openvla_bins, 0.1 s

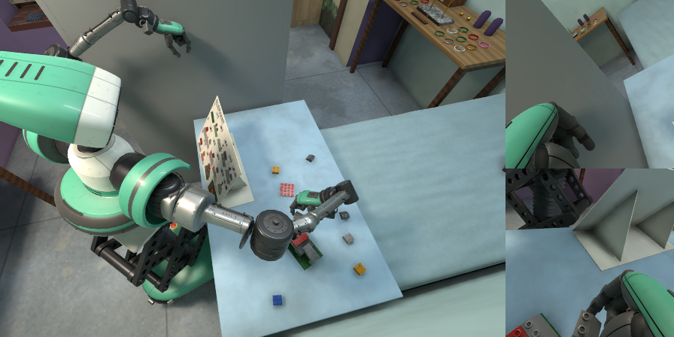R 176 182 905, -17 74 65, -85 -45 29, 14, tips 14 26 124, 15 67 125, 7 45 63, -10 43 56, -22 41 51. L -280 -466 944, 12 47 88, -87 48 -14, 14, tips 15 -27 124, 15 -67 125, 7 -43 74, -10 -40 66, -21 -39 60. Base. Camera 1697, -3 -53 -85

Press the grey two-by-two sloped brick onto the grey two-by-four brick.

131 133 123 129 141 152 0 128 128 128 128 128 128 128 128 128 128 128 128 128 128 128 128 128 128 128 128 128 36 128 128 128 128 128 128 128 128 128 128 128 128 128 128 128 128 128 128
